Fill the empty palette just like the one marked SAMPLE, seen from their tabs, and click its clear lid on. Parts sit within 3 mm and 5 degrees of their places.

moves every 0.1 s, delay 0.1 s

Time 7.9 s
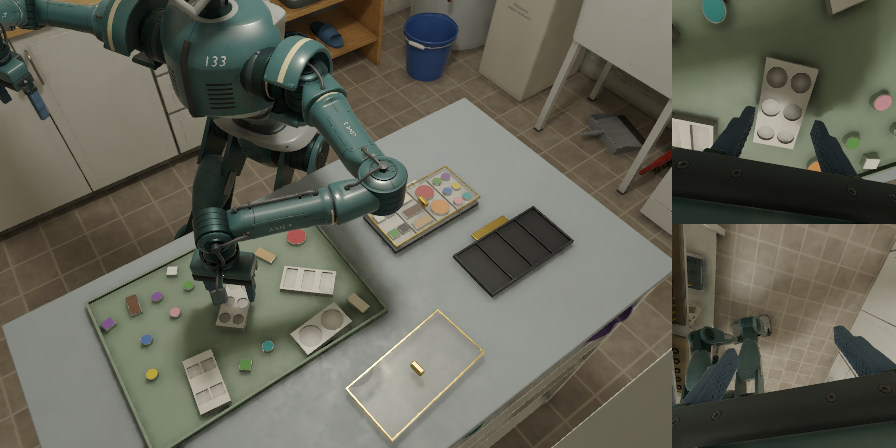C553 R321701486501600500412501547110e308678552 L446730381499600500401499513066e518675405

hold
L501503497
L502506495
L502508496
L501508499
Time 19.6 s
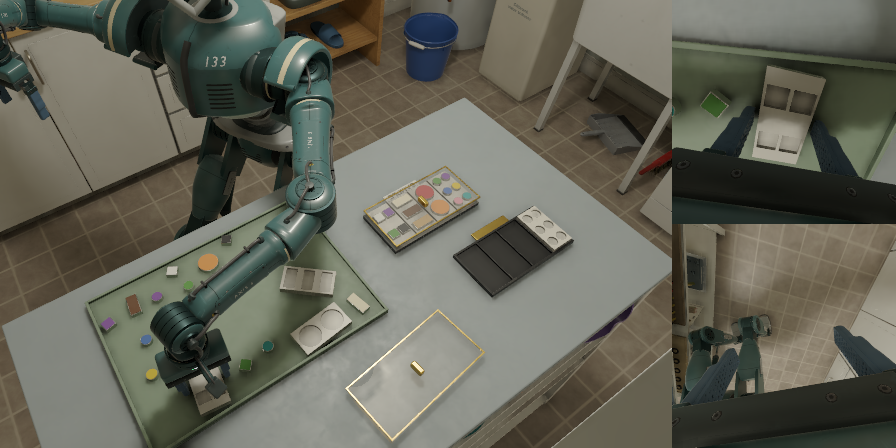C553 R321701486501600500412501547110e308678552 L438736339500600499411500455061e487677396

hold
hold
hold
L500492500
L502485501e504490500
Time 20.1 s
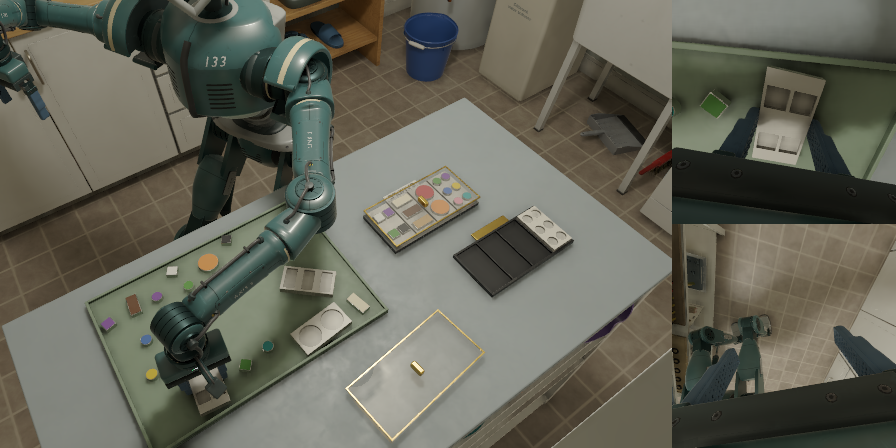C553 R321701486501600500412501547110e308678552 L438736339500600499410500455056e487676396

L507479503
L516480507500499500500
L528487512
L539496518500499500500
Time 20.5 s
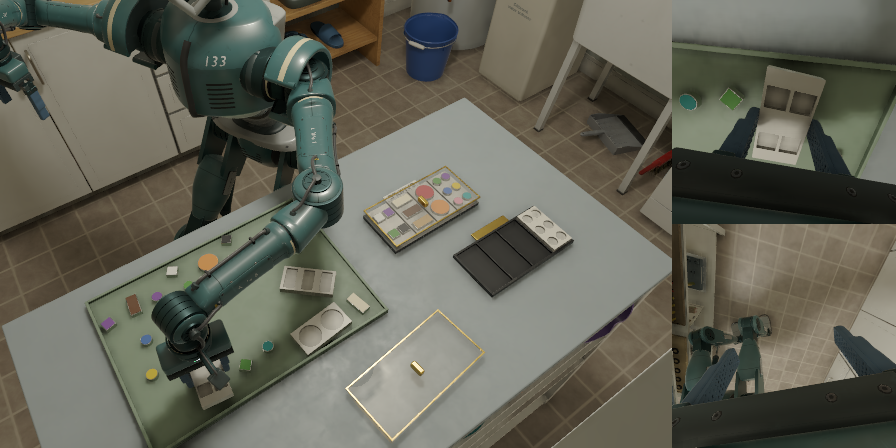C553 R321701486501600500412501547110e308678552 L442728341500600499411499455056e496672397

L549500522
L555500525501498500500
L559500527e557499527
L559500527501498500500e553498531
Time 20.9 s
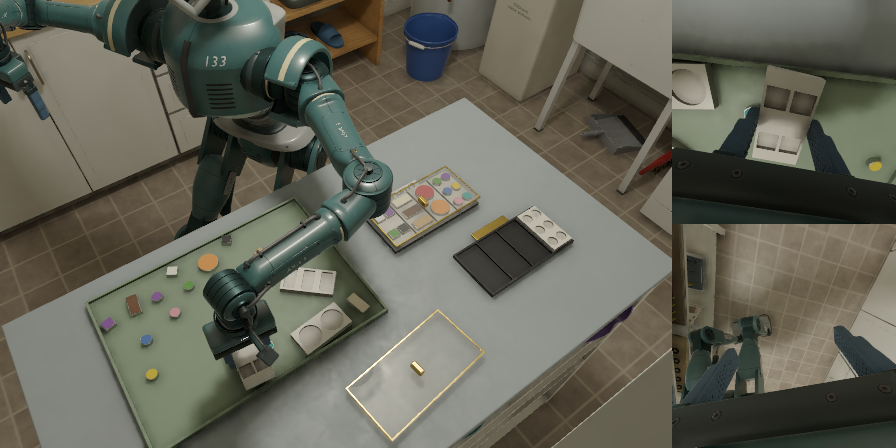C553 R321701486501600500412501547110e308678552 L460727349500600498412499453056e514673403

L559500527e550500535
L559501527501499500500e545501538
L559500527501499500500
L559500527501498500500
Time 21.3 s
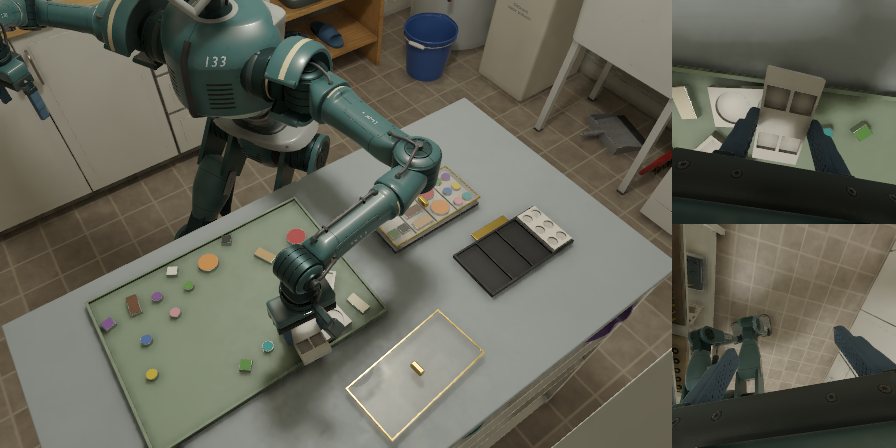C553 R321701486501600500412501547110e308678552 L489727362500600499413499451056e540673422

L559500527
L559500526500499499500
L559500526500499499500
L558500526500498500500
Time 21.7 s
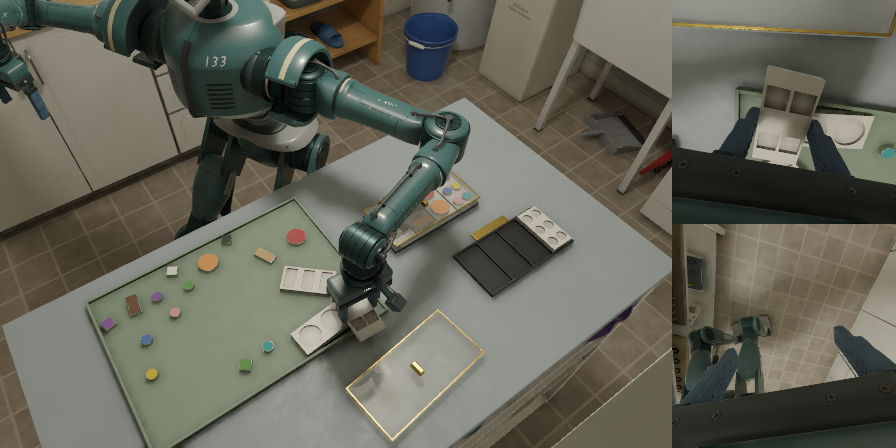C553 R321701486501600500412501547110e308678552 L514727373500600499414499450056e553674442

L558500526
L559500526501498500500e512504543
L559500526e509505539
L558501526500498499500e506505535
